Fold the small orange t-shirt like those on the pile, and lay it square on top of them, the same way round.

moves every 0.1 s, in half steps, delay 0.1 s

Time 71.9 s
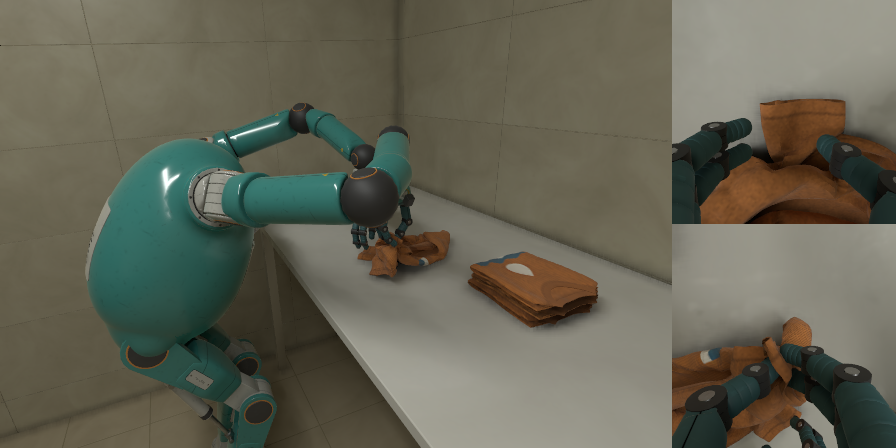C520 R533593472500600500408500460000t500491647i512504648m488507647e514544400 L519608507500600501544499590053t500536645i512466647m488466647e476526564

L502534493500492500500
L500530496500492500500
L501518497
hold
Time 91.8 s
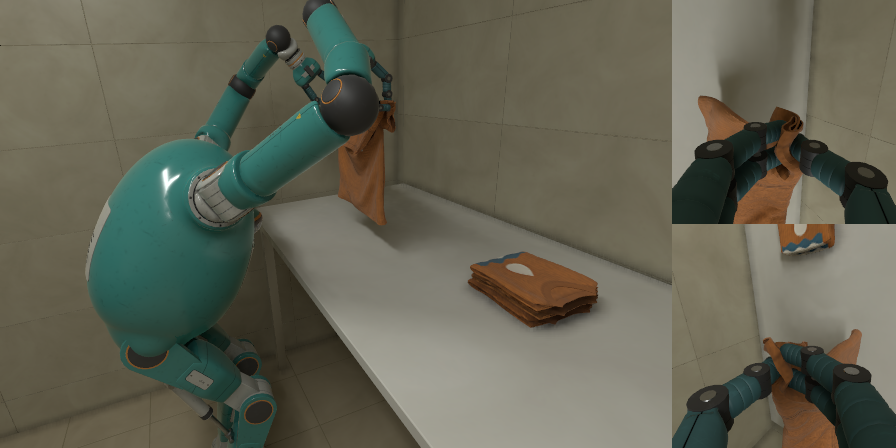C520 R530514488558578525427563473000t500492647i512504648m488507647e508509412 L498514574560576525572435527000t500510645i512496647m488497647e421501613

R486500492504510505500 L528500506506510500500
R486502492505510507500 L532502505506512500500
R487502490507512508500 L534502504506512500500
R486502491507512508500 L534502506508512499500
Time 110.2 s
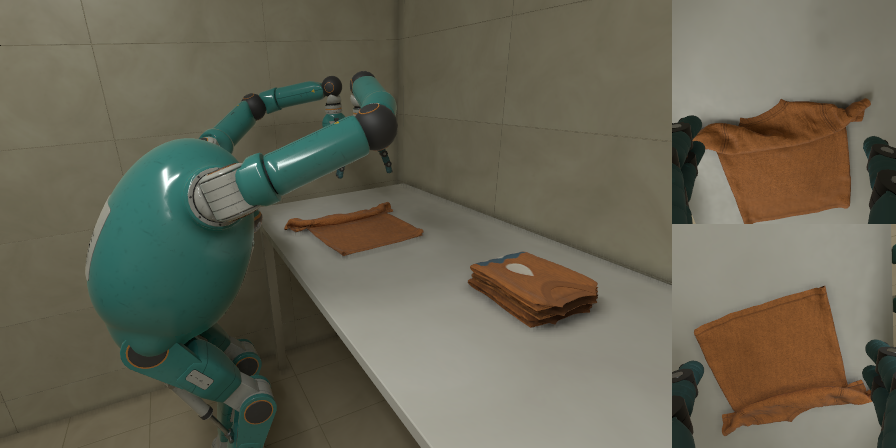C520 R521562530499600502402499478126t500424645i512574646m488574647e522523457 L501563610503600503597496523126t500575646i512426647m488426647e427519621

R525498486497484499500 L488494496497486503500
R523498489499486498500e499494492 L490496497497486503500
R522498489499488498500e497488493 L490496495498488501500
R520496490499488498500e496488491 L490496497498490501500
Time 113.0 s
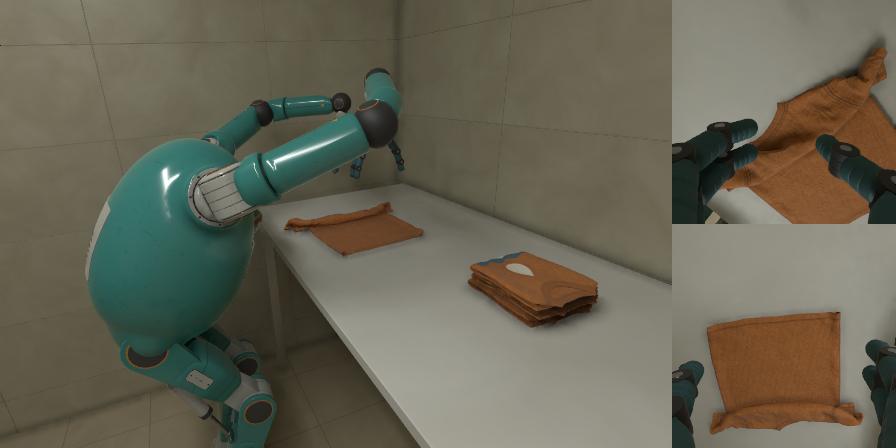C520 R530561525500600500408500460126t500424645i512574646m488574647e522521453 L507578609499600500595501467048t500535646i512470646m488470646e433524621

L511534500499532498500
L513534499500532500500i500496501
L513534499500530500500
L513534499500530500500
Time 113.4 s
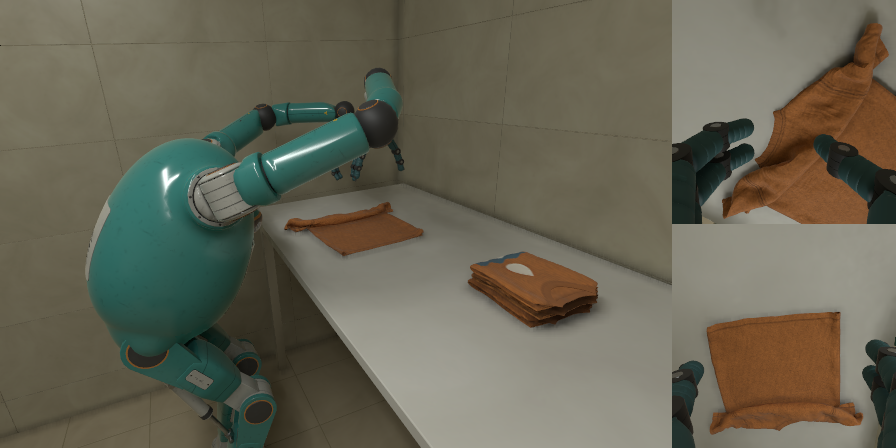C520 R530561525500600500408500460126t500424645i512574646m488574647e522521453 L509585609499600500584501446049t500533645i512467646m488468646e435528621

L511534500500530500500
L510536498500530500500
L510534498500530500500
L511534500500528500500
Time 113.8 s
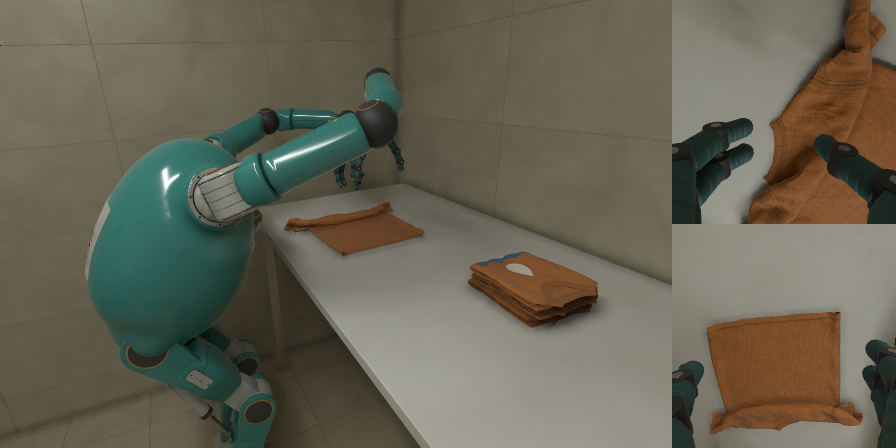C520 R530561525500600500408500460126t500424645i512574646m488574647e522521453 L512593609499600500570501428049t500534645i512467647m488467646e438532621

L510534498499526498500
L508536499500526500500
L508536499500526500500
L508538499500524500500
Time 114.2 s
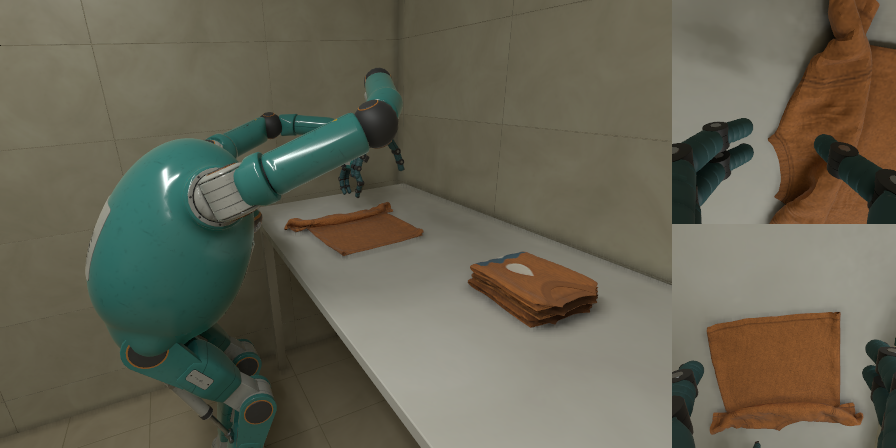C520 R530561525500600500408500460126t500424645i512574646m488574647e522521453 L514601609499600500554501416050t500534645i512467647m488467646e440536621

L506536498500522500500
L506534498500522500500e507508497
L506532500500520500500
L508530499500518500500
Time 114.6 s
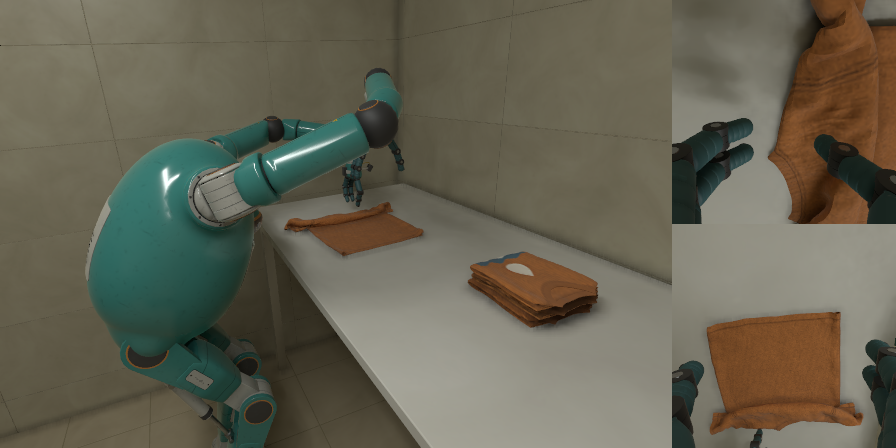C520 R530561525500600500408500460126t500424645i512574646m488574647e522522453 L515608608499600500538500408050t500534645i512467647m488467646e442539620

R500500500 L506528498500516500500
L504524499500514500500
L502514499500508500500
hold
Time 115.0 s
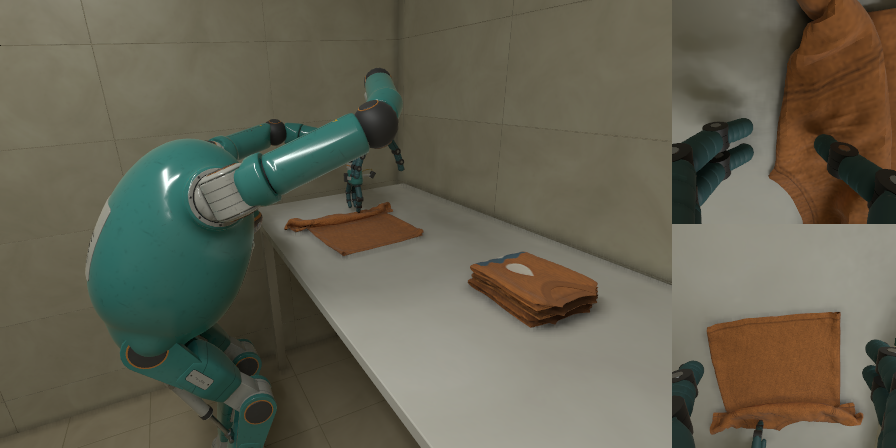C520 R530561525500600500408500460126t500424645i512574646m488574647e522522453 L516614608499600500527500404050t500534645i512467647m488467646e444542620

L500500500
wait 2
L500502500
L500506500
L500508500
L500508500
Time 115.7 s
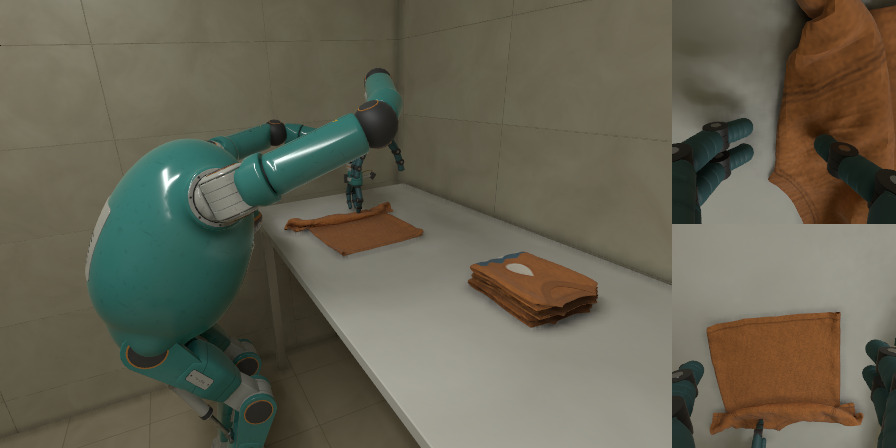C520 R530561525500600500408500460126t500424645i512574646m488574647e522522453 L516615608499600500527500404050t500534645i512467647m488467646e444543620

L500508500
L500510500
L500510500
L500508500
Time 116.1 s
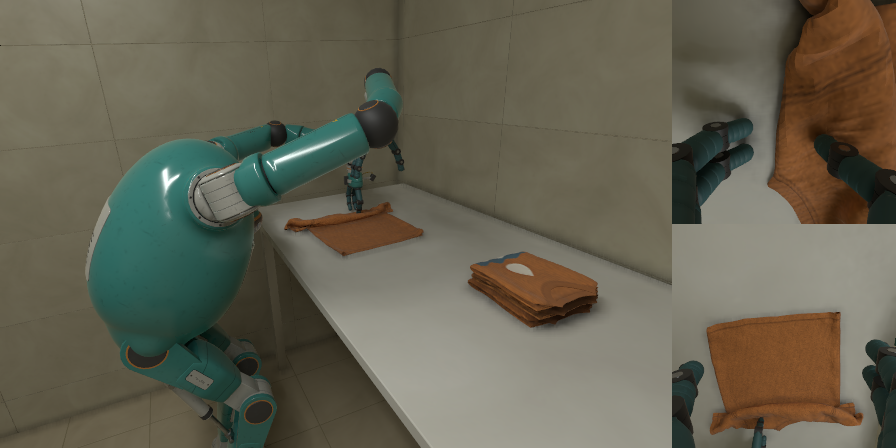C520 R530561525500600500408500460126t500424645i512574646m488574647e522522453 L516617608499600500527500404050t500534645i512467647m488467646e444543620

L498510501
L500500500t500501500
hold
hold
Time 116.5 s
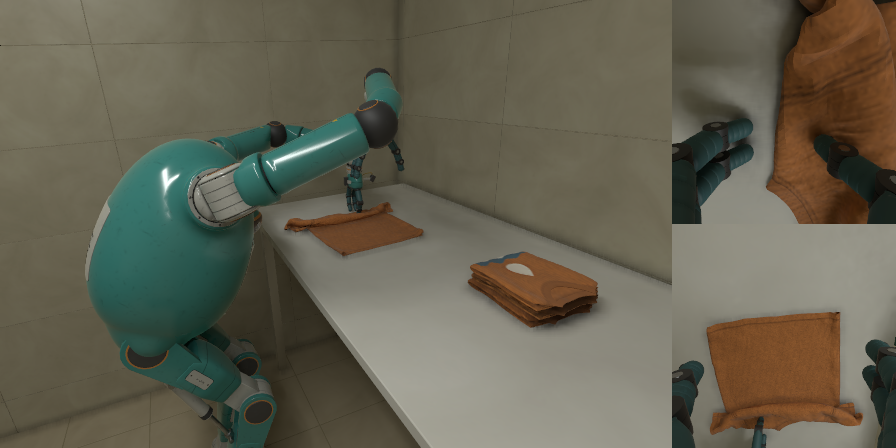C520 R530561525500600500408500460126t500424645i512574646m488574647e522522453 L516617608500600500527500404049t500533645i512467647m488467646e444544620

hold
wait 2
Lt500496501i500505500m500504501
Lt500495500m500504500
Lt500495500i500505500m500505500
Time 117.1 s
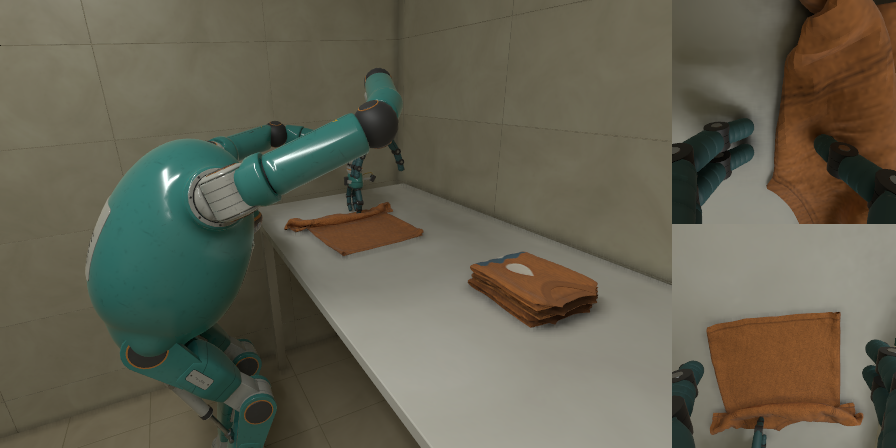C520 R530561525500600500408500460126t500424645i512574646m488574647e522522453 L517617608499600500527500404047t500533646i512469647m488469647e444544620

Lt500494500i500506500m500505500
Lt500495500i500506500m500505500
Lt500495500i500506500m500505500
Lt500495500i500506500m500505500
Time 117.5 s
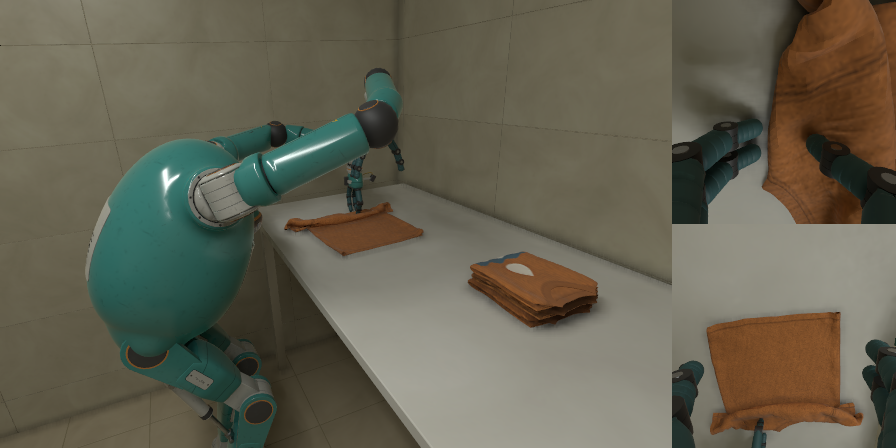C520 R530561525500600500408500460126t500424645i512574646m488574647e522522453 L517617608499600500527500404034t500526646i512475647m488474647e444544620

Lt500495500i500506500m500505500
Lt500495500i500506500m500505500
Lt500495500i500506500m500505500
L498502501t500495500i500506500m500505500
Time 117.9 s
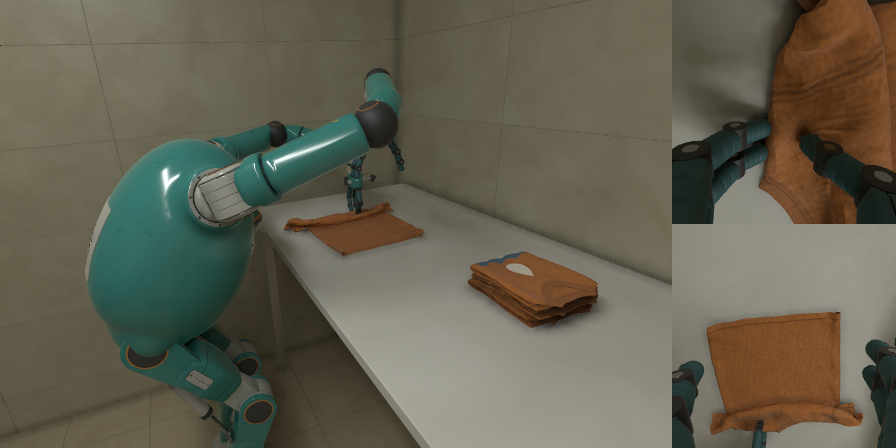C520 R530561525500600500408500460126t500424645i512574646m488574647e522522453 L516617608499600500527500404023t500521645i512482647m488480647e444544620

L498504501t500495500i500506500m500505500
Lt500495500i500506500m500505500
L501504502t500495500i500506500m500505500
L501506502t500495500i500506500m500505500
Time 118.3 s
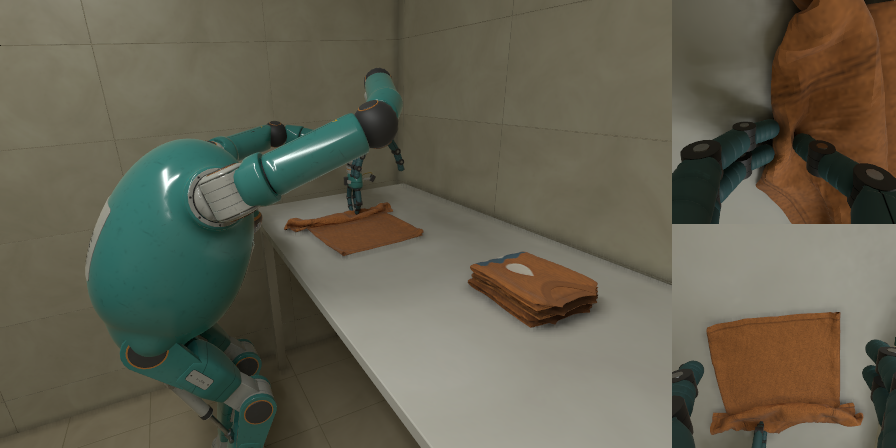C520 R530561525500600500408500460126t500424645i512574646m488574647e522522453 L516617608500600500527500404011t500515645i512489647m488485647e444544620

Lt500496500i500506499m500505500
Lt500496501i500506500m500505500
Lt500496501i500506500m500505500
Lt500501500i500506499m500506499
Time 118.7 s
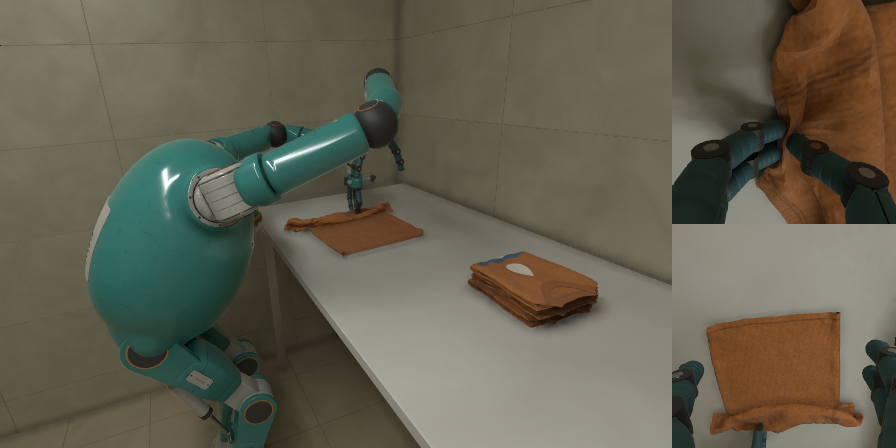C520 R530561525500600500408500460126t500424645i512574646m488574647e522522453 L517617608500600500527500404001t500510646i512494648m488490647e444544620

Lm500507499
L499506503i500506498m500507499
Lm500506500
Lt500498500i500504499m500502499
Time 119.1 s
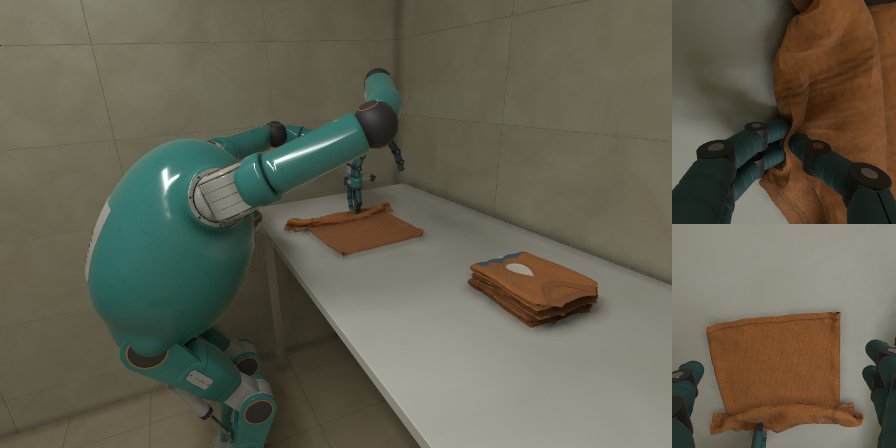C520 R530561525500600500408500460126t500424645i512574646m488574647e522522453 L516617608500600500527500404000t500513645i512496648m488495648e444544620

Lt500488495i500511495m500509495
Lt500479490i500518490m500516491
Lt500474486i500522487m500520489
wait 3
Lt500477487
hold
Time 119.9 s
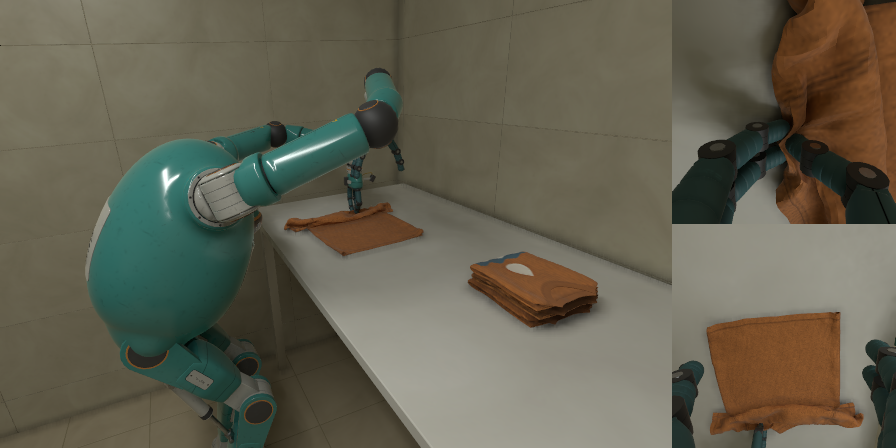C520 R530561525500600500408500460126t500424645i512574646m488574647e522522453 L516617608500600500527500404000t500510644i512497647m488496647e444544620

L500506500
hold
hold
hold
L500504500
hold
hold
hold
L500506500
hold
hold
L500504500
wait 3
L501498502
L500494504
L500488506
L500482506
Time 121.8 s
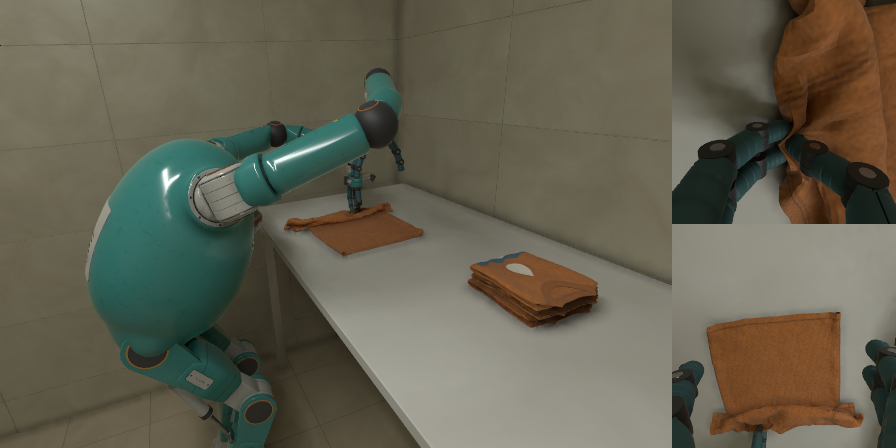C520 R530561525500600500408500460126t500424645i512574646m488574647e522522453 L516616609499600500527500404000t500510644i512497647m488496646e444544620

L499480509499498498500
L499482509
L500484511
L501486513500498500500
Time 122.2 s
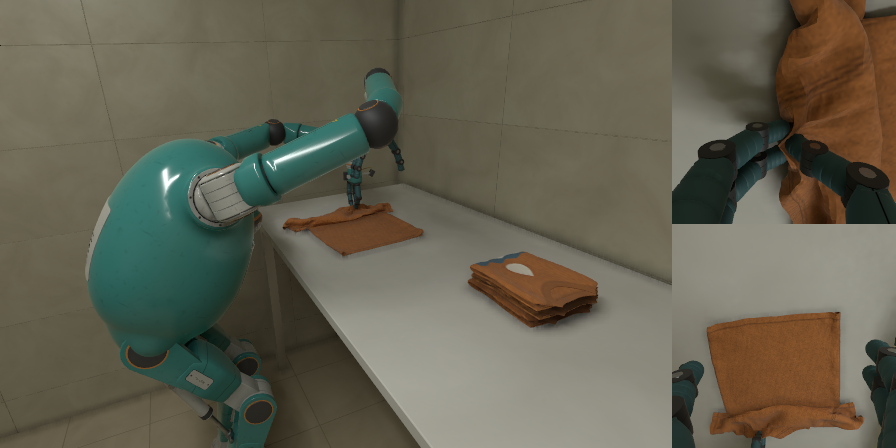C520 R530561525500600500408500460126t500424645i512574646m488574647e522522453 L516612610500600500528500404000t500510644i512497647m488497646e443542620

L501490513
L501494514500498500500
L500498517
L501500519500498500500
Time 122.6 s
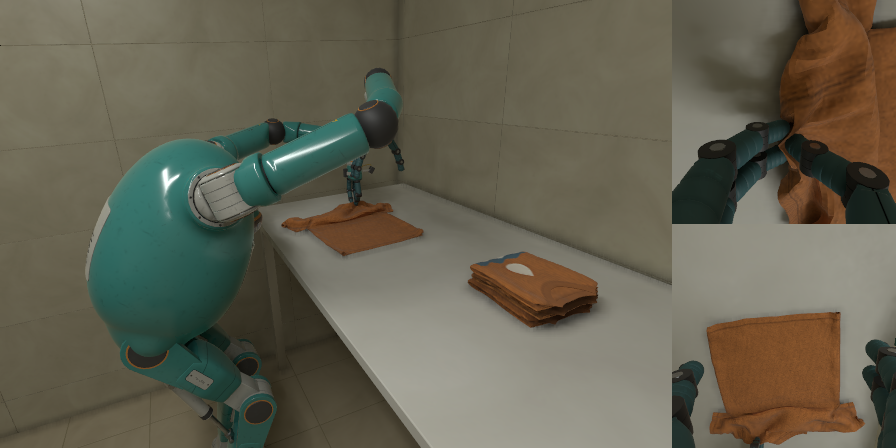C520 R530561525500600500408500460126t500424645i512574646m488574647e522522453 L516610614500600500530500405000t500510644i512497647m488497646e442541620

L501500519
L501500519
L500502522500498500500
L501502523
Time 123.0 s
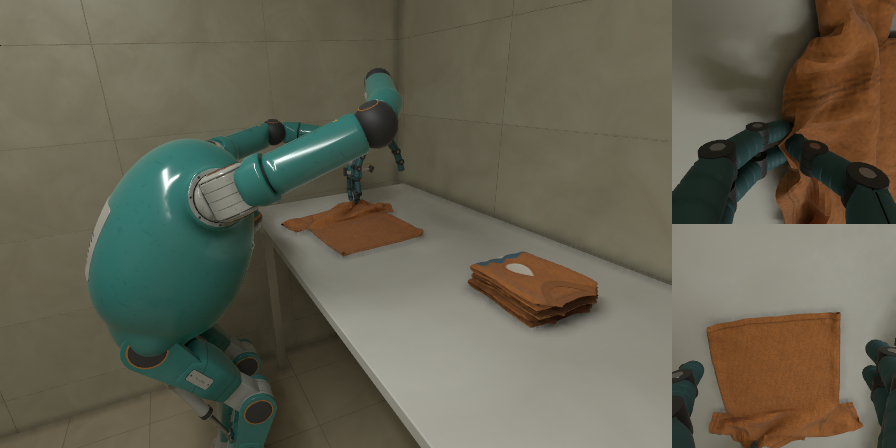C520 R530561525500600500408500460126t500424645i512574646m488574647e522522453 L517610618500600500531500405000t500510644i512497647m488497646e442542621

L502500521
L502500521
L502502521500498500500
L502502521
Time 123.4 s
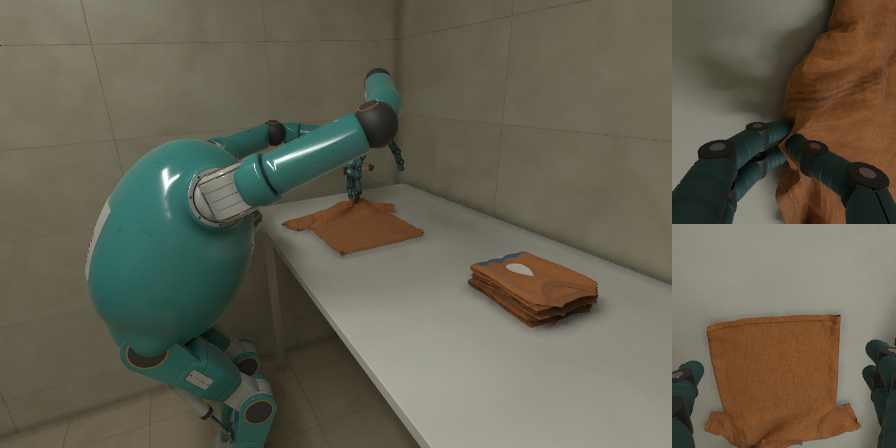C520 R530561525500600500408500460126t500424645i512574646m488574647e522522453 L517611623500600500532500405000t500510644i512497647m488497646e442543621

L501502519
L501502519
L502502516
L503502514500498500500
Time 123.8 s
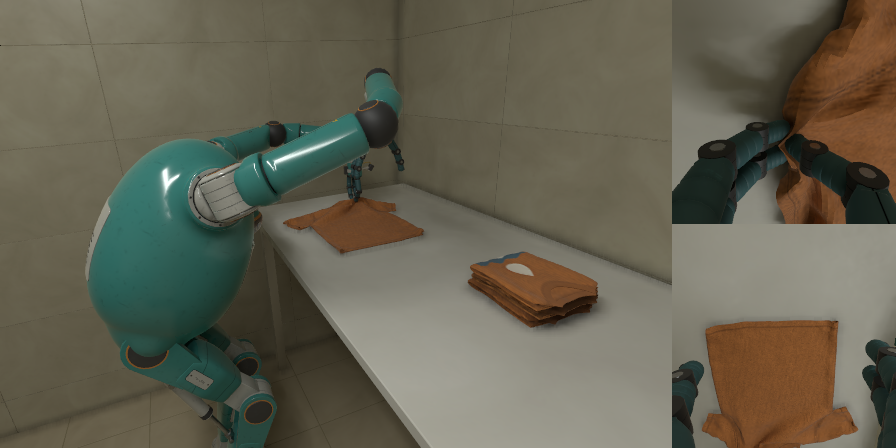C520 R530561525500600500408500460126t500424645i512574646m488574647e522522453 L517611627500600500532500405000t500510644i512497647m488497646e443543621

L501500508
hold
hold
L500500500
hold
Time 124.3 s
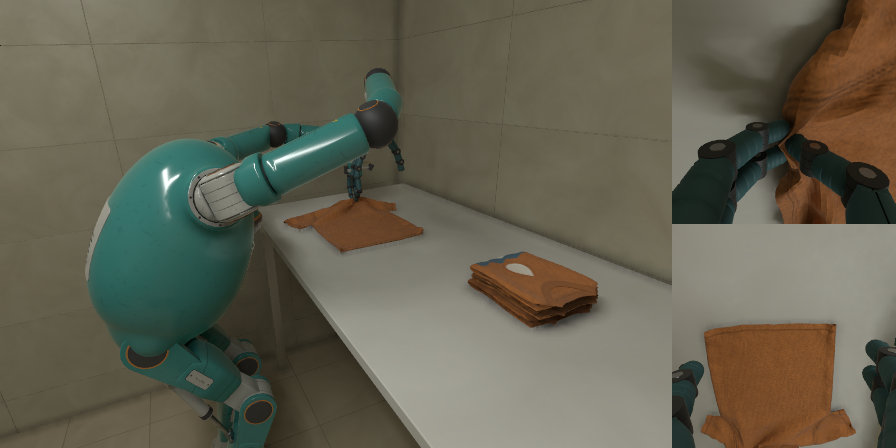C520 R530561525500600500408500460126t500424645i512574646m488574647e522522453 L517611628500600499533499406000t500510644i512497647m488497646e443544620

hold
L501504502
L499508503
L500512504
L500512504
L500514504
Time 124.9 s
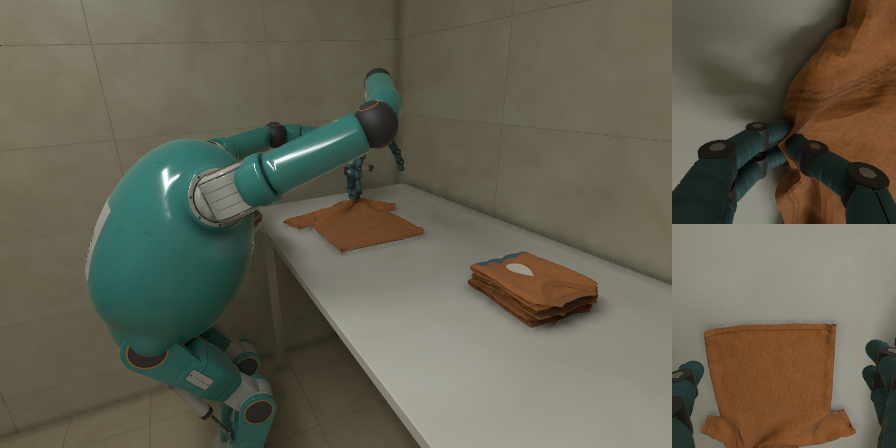C520 R530561525500600500408500460126t500424645i512574646m488574647e522522453 L517613629500600499533499406000t500510644i512497647m488497646e443545620

L498514505
L500512504503500501500
L500508504
hold
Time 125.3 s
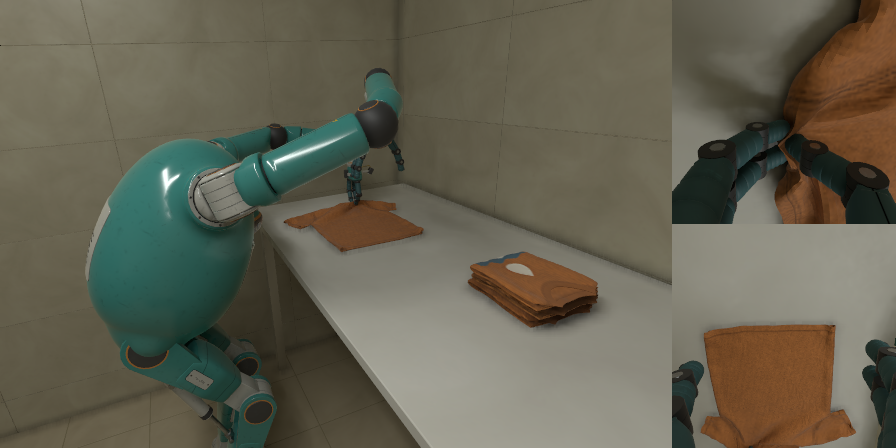C520 R530561525500600500408500460126t500424645i512574646m488574647e522522453 L517616630500600500533500406000t500510644i512497647m488497646e444546620

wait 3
Lt500479488i500519489m500516490
Lt500491495i500506495m500504496
L501498502t500507500i500488499m500487500
L499498503499500498500t500516501i500479499m500480500
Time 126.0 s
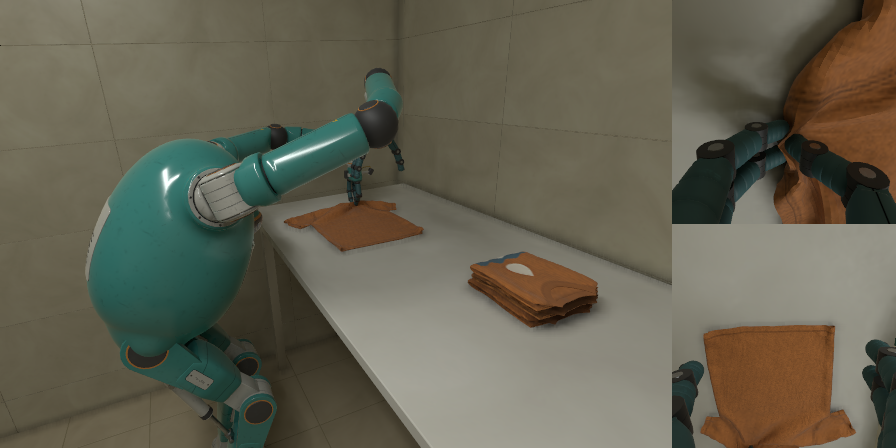C520 R530561525500600500408500460126t500424645i512574646m488574647e522522453 L517616630500600501533501406000t500509644i512496647m488495646e444546620

Lt500518502i500478500m500479501
L499498503i500486501m500487501
Lt500504500i500495500m500495500
L501498502
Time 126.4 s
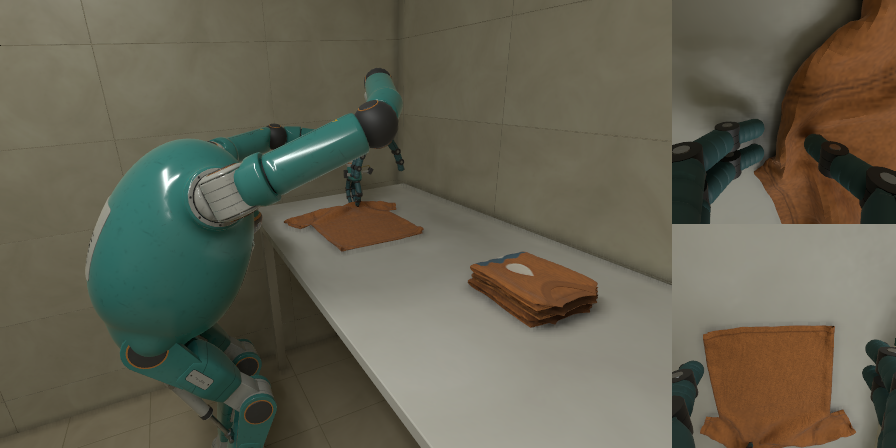C520 R530561525500600500408500460126t500424645i512574646m488574647e522522453 L517615631500600500533500406034t500526645i512475647m488475647e443546621

Lt500499500
L498498501
hold
hold
hold
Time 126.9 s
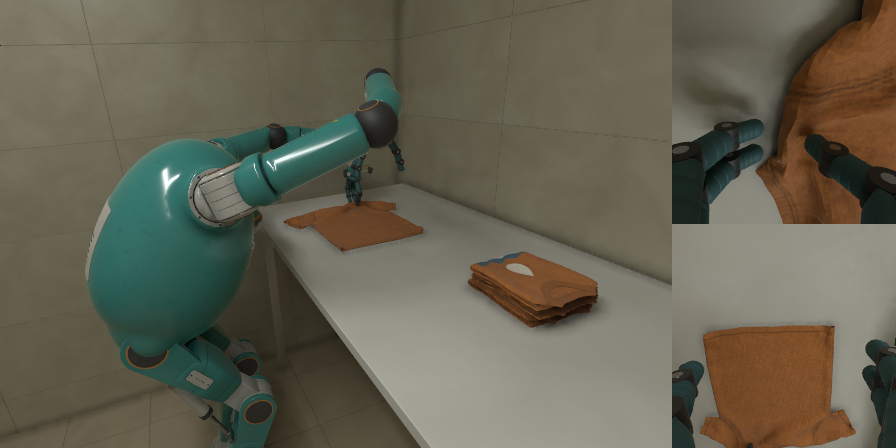C520 R530561525500600500408500460126t500424645i512574646m488574647e522522453 L517615631500600500533500406033t500525645i512476646m488475646e443546621

L499480503498496501500t500509500i500491500m500491500
L497460503498492501500t500518500i500482500m500483500
L494448502500490500500t500525500i500476500m500476500
L492448501500490500500t500525500i500473500m500473500
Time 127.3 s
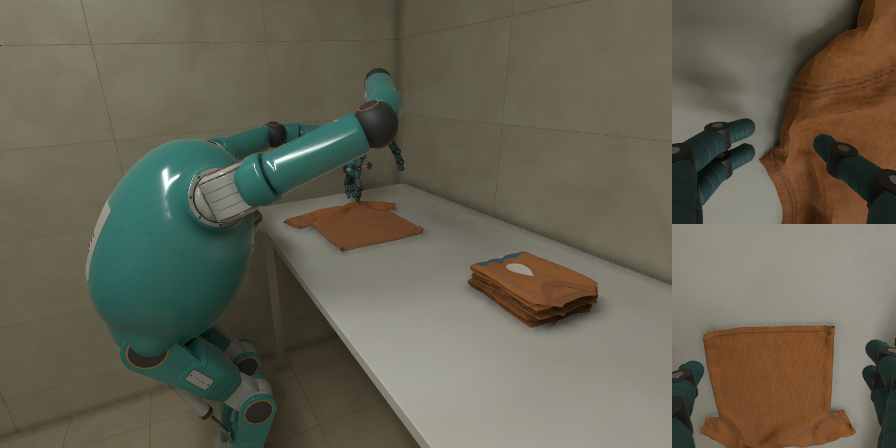C520 R530561525500600500408500460126t500424645i512574646m488574647e522522453 L516609631500600500537500407055t500537645i512465647m488465647e443544621

L490450502500484500500t500521500i500478500m500478500
L486454503501478502500i500487500
L486454503500474500500
L484454502500472500500e484472502
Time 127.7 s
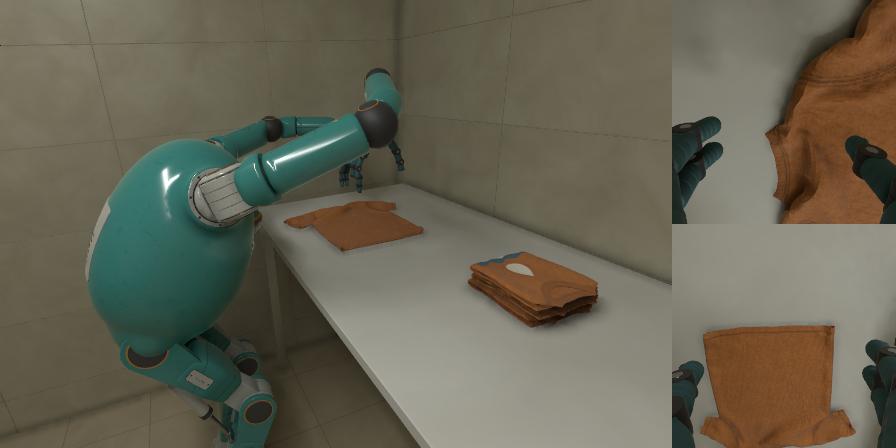C520 R530561525500600500408500460126t500424645i512574646m488574647e522522453 L514599632500600500549500413103t500561646i512440647m488440647e440539621

L481454501498472501500e484470502
L478454500500472500500
L478456500500470500500
L477458501501470502500
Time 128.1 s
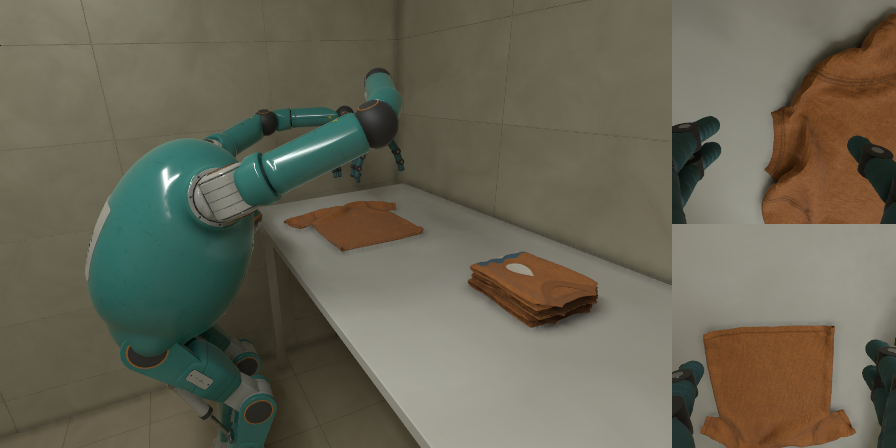C520 R530561525500600500408500460126t500424645i512574646m488574647e522521453 L510588632500600500567500425105t500562646i512440647m488439647e436533622

L474460499500470500500
L471466498500470500500
L473470496498472501500
L473474496498472501500
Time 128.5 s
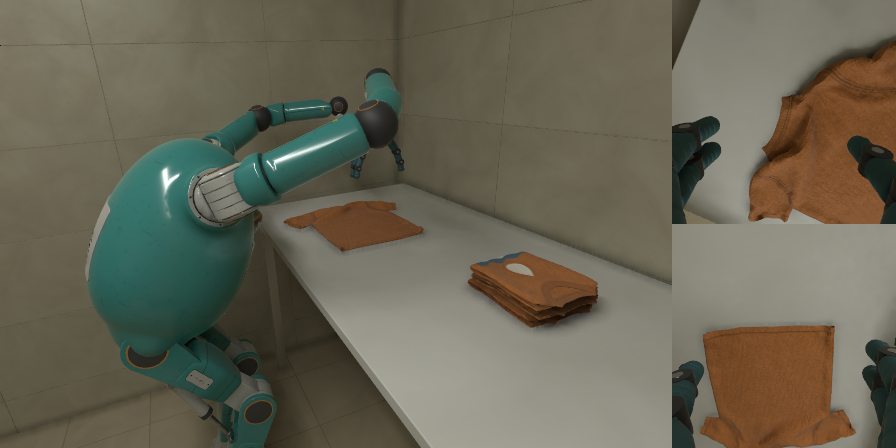C520 R530561525500600500408500460126t500424645i512574646m488574647e522521453 L504580632500600500582500442105t500562646i512440647m488439647e430529624

L473480496500474500500
L472484494500476500500
L472488494501478502500
L474492495501480502500
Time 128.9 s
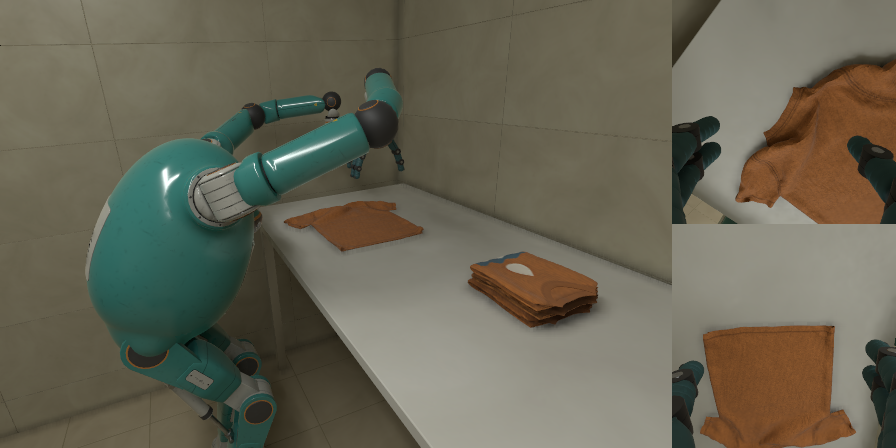C520 R530561525500600500408500460126t500424645i512574646m488574647e522521453 L498576631500600500591500459105t500562646i512440647m488439647e424527625

L477496496500482500500
L480498497498484501500
hold
L497500499500498500500
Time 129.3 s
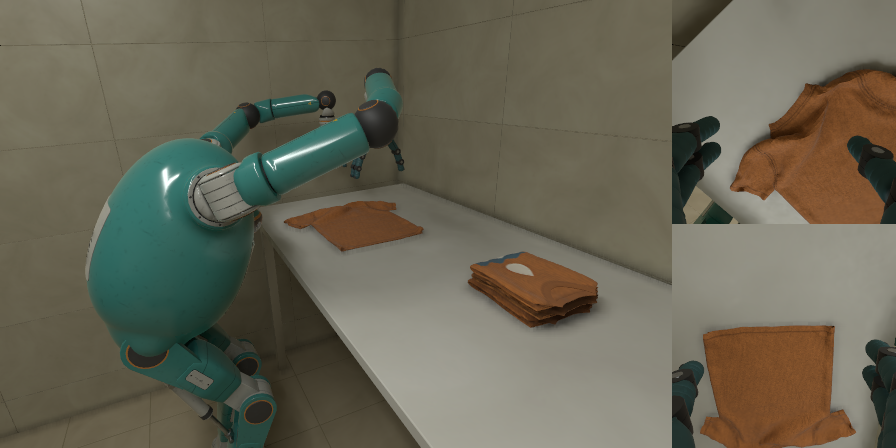C520 R530561525500600500408500460126t500424645i512574646m488574647e522521453 L493575630500600500596500471105t500562646i512440647m488439647e419526627

hold
hold
L498500501500504500500t500495500i500503500m500504500
L495502498500510500500t500487500i500511500m500512500
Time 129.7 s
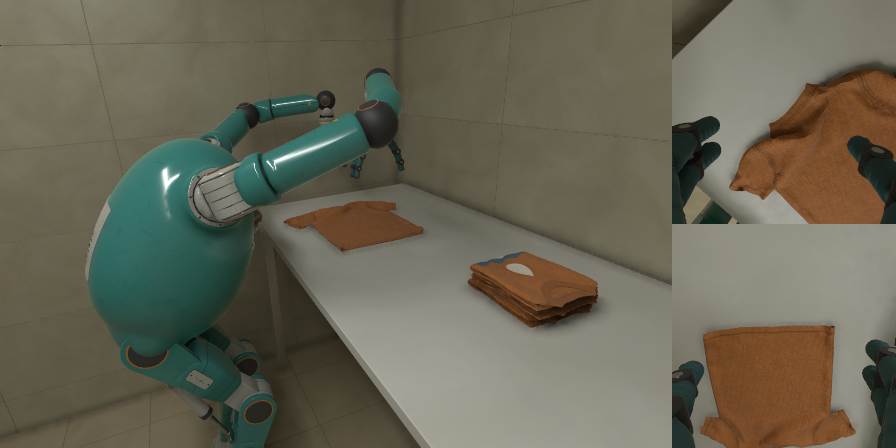C520 R530561525500600500408500460126t500424645i512574646m488574647e522521453 L493575630500600500596500471105t500562646i512440647m488439647e419526627

L494504496500514500500
L494504496500516500500i500511500m500512500
L494506496500516500500t500496500i500511500m500512500
L493510494500518500500t500497500i500511500m500512500
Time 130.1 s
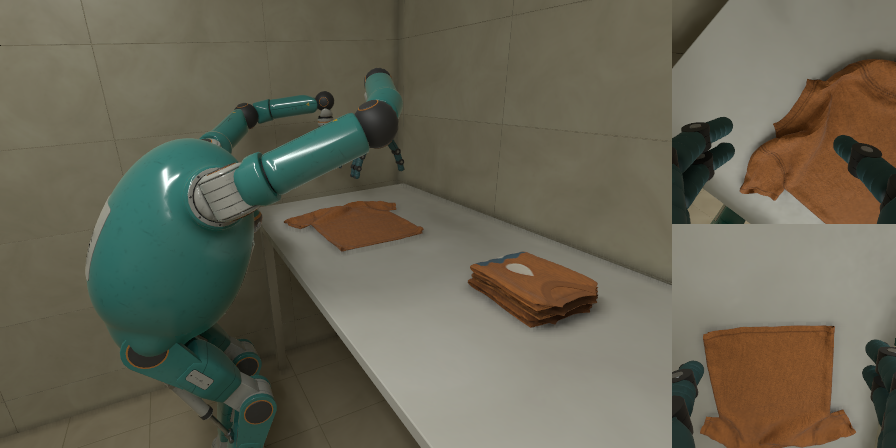C520 R530561525500600500408500460126t500424645i512574646m488574647e522521453 L491576629500600500592500461080t500550646i512452647m488453647e417527627

L493514492500520500500t500495500i500511500m500512500
L491516495500520500500t500492500i500512500m500512500
L491520493500522500500t500491500i500512500m500512500
L493524492498524501500t500491500i500512500m500510500
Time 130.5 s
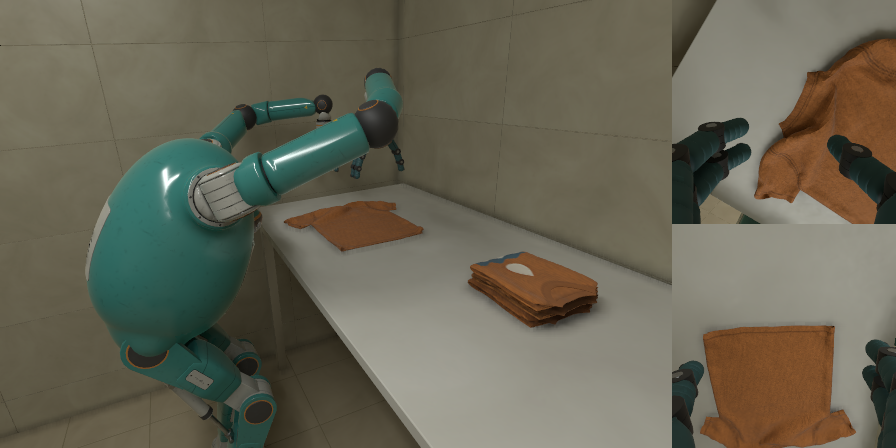C520 R530561525500600500408500460126t500424645i512574646m488574647e522521453 L490579628500600500585500448060t500543646i512465647m488467647e416528628

L493528492498524501500t500488500i500506500m500505500
L493530492500522500500t500488500i500505500m500504500
L492532490500524500500t500498499i500503499
L490534491500524500500t500491498i500510498m500509498
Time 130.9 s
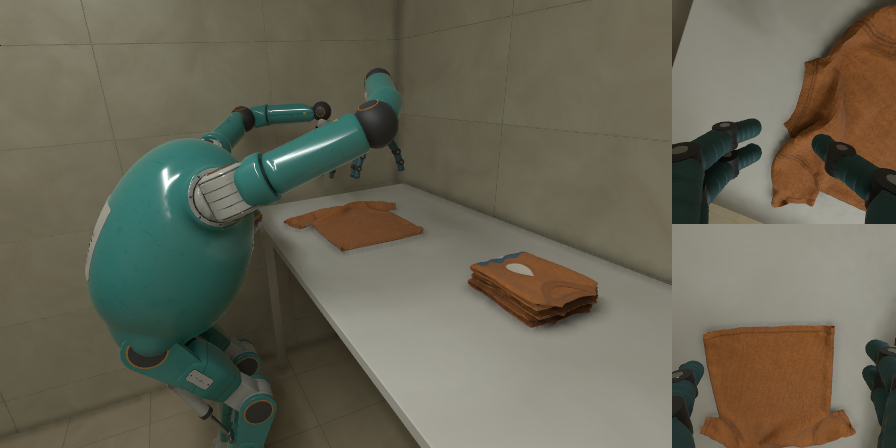C520 R530561525500600500408500460126t500424645i512574646m488574647e522521453 L488585626500600500575500434039t500530646i512474647m488474647e414530629

L493536492499524498500t500498500i500502500m500502500e490502502
L493538492500524500500t500490498i500506498m500506498
L494538491500524500500t500499501i500496501m500496501
L494538491500522500500
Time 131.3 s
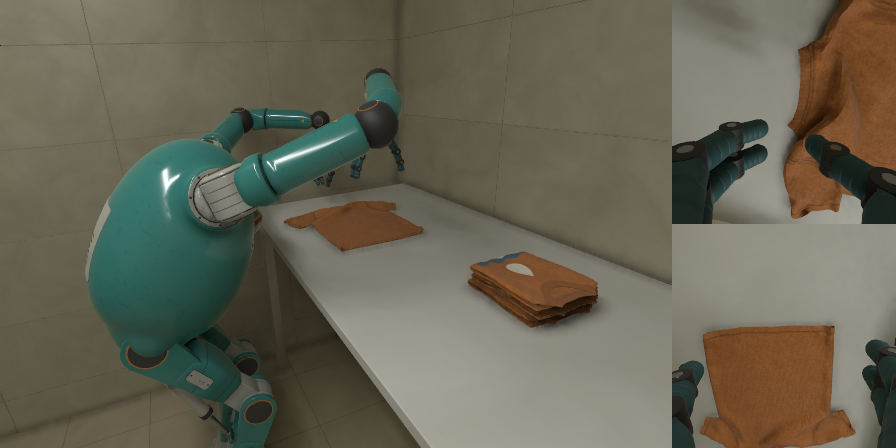C520 R530561525500600500408500460126t500424645i512574646m488574647e522522453 L487593624500600500561500421027t500524644i512480646m488480646e412531629

L493538492500522500500m500496501
L493536492500520500500
L494538491500520500500
L496542491500518500500
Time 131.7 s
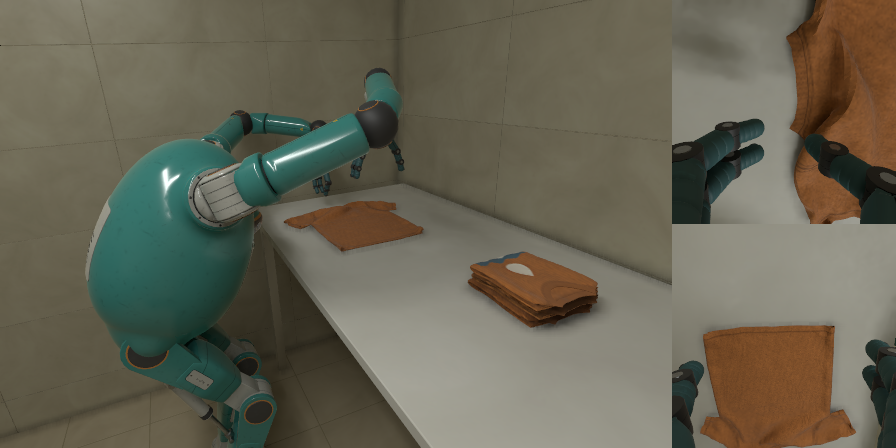C520 R530561525500600500408500460126t500424645i512574646m488574647e522522453 L485601622500600500548500412033t500526646i512476647m488476647e411533630

L497544488500518500500
L500544489499516498500
L499540492500514500500
L497534493500512500500
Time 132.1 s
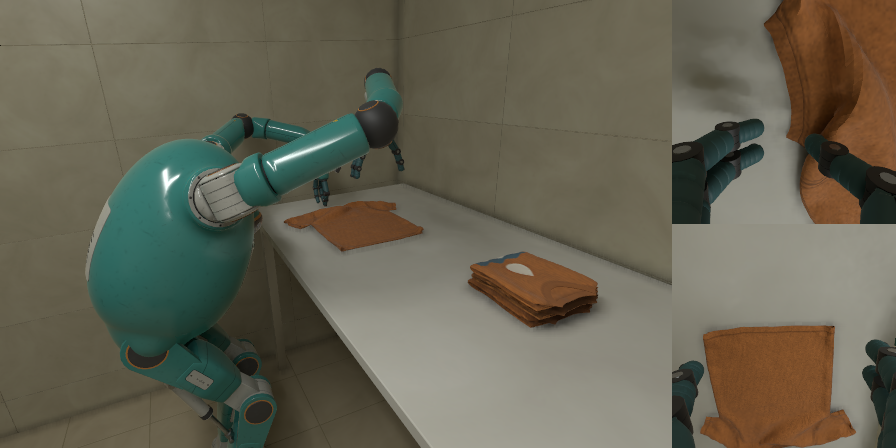C520 R530561525500600500408500460126t500424645i512574646m488574647e522522453 L485611620500600500536500407033t500526646i512476647m488476647e412536631

L500520494
L499508498
hold
hold
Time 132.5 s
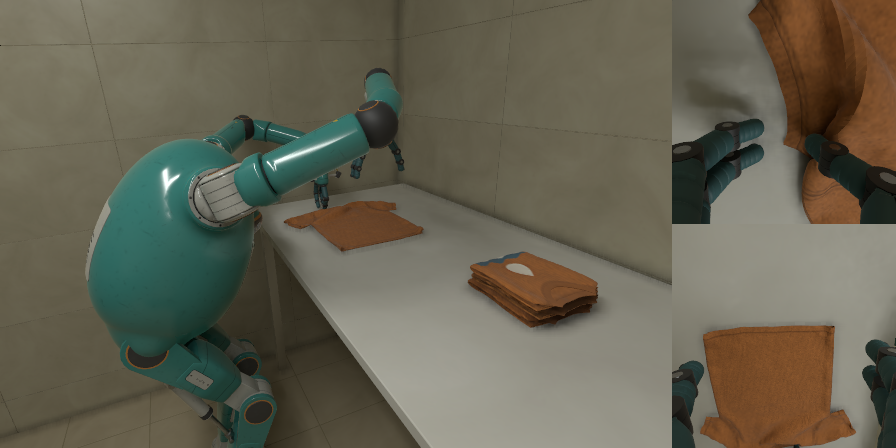C520 R530561525500600500408500460126t500424645i512574646m488574647e522522453 L485615619500600500532500405033t500526646i512476647m488476647e413538631

hold
L500502500
L500506500
L500510500
L500508500
L500508500
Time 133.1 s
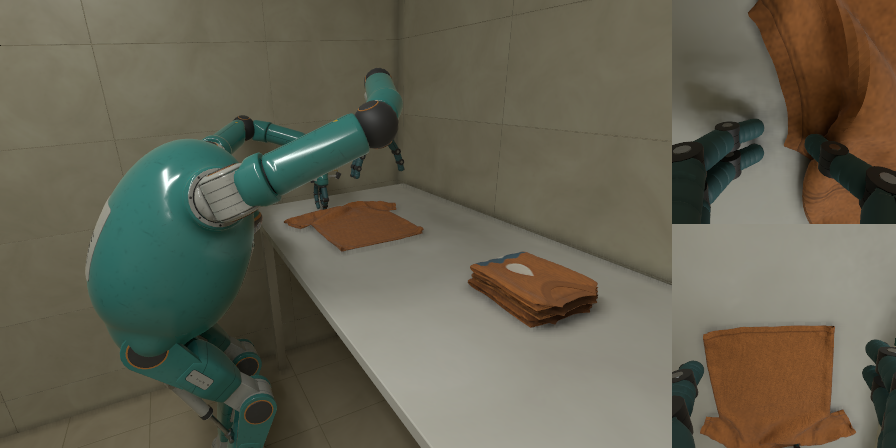C520 R530561525500600500408500460126t500424645i512574646m488574647e522522453 L485616619500600500532500405033t500526646i512476647m488476647e413538631

L500508500
L500508500
L500510500
L500500500
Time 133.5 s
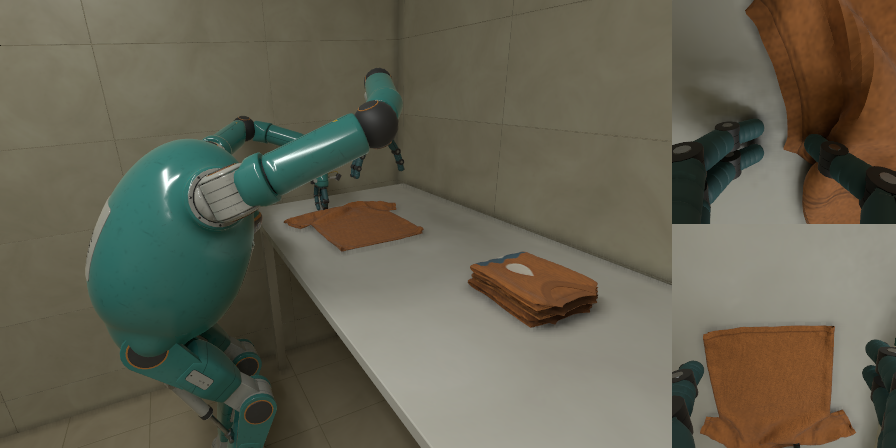C520 R530561525500600500408500460126t500424645i512574646m488574647e522522453 L485617619500600500532500405032t500525645i512476647m488476647e413538631

hold
hold
hold
hold
hold
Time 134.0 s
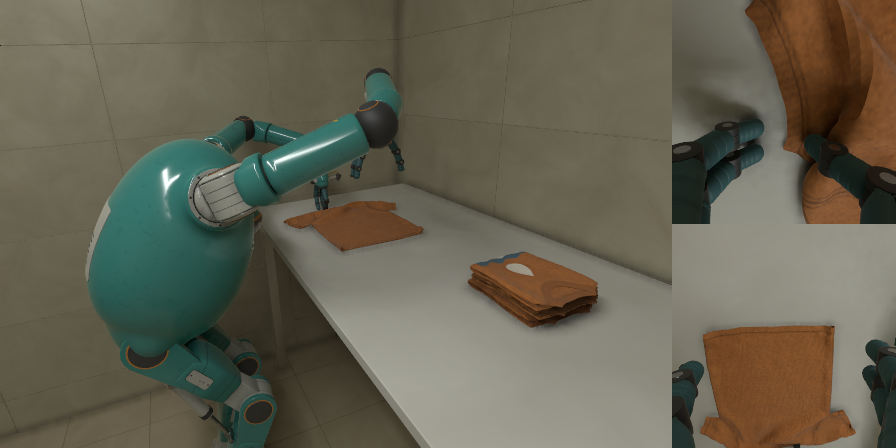C520 R530561525500600500408500460126t500424645i512574646m488574647e522522453 L485617619500600500532500405033t500526645i512476647m488476647e413538631

hold
hold
L501502502t500501500
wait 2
L500504504
L498502507
L499502509
L499504509
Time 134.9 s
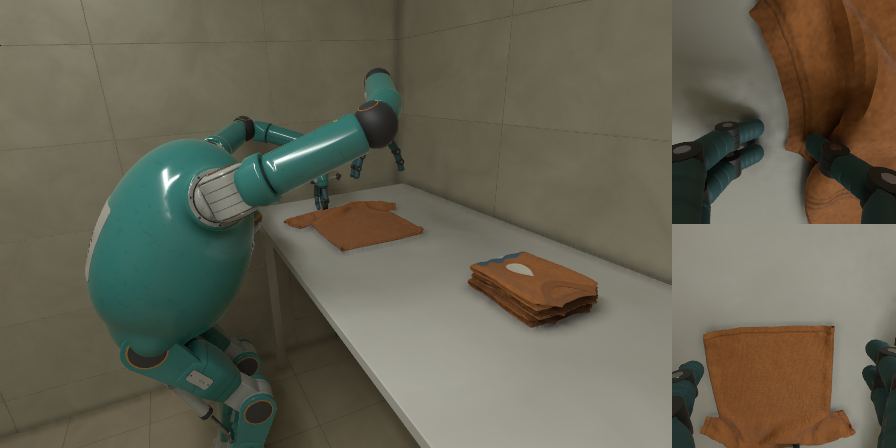C520 R530561525500600500408500460126t500424645i512574646m488574647e522522453 L485617620500600500532500405033t500526645i512476647m488476647e413539631

L498502511
L499502513
L499504513t500499501
L498504511
